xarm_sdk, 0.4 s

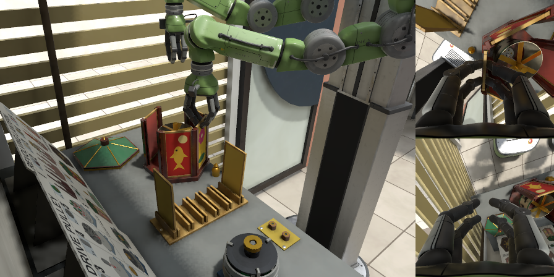R 417 -388 287, 0 1 -100, 11 99 0, 15, tips 18 -16 147, 18 16 147, -18 16 147, -18 -15 147. L 462 -92 179, 0 0 -100, 71 -71 0, 0, tips 18 7 145, 18 -8 146, -18 -9 145, -18 6 146. Base. Camera 841 678 610, -40 -77 -50, -89 46 1
right.set_servo_cartesian([417.3, -388.2, 287.4, 179.7, -0.3, 173.7])
right.set_gripper_position(102)
right.move_thumb(18.0, -15.6, 146.9)
right.move_index(18.4, 15.6, 146.6)
right.move_middle(-18.4, 16.0, 146.7)
right.move_ring(-18.4, -15.2, 147.0)
left.set_servo_cartesian([462.4, -91.9, 179.2, 180.0, -0.4, 44.9])
left.set_gripper_position(0)
left.move_thumb(18.1, 7.1, 145.4)
left.move_index(18.4, -7.6, 145.7)
left.move_middle(-18.4, -8.6, 145.3)
left.move_ring(-18.4, 6.1, 146.0)
base.move(0.0, 0.0, 0.0)

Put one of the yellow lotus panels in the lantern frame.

right.set_servo_cartesian([417.1, -388.0, 287.6, 179.7, -0.3, 173.7])
right.set_gripper_position(99)
right.move_index(18.4, 15.1, 147.1)
right.move_middle(-18.4, 16.8, 146.1)
right.move_ring(-18.4, -15.1, 147.1)
left.set_servo_cartesian([462.4, -91.2, 174.1, 179.8, -0.4, 44.8])
left.move_thumb(18.1, 8.1, 145.4)
left.move_index(18.4, -7.7, 145.7)
left.move_middle(-18.4, -8.7, 145.4)
left.move_ring(-18.4, 6.2, 146.0)
base.move(0.0, -0.2, 0.0)
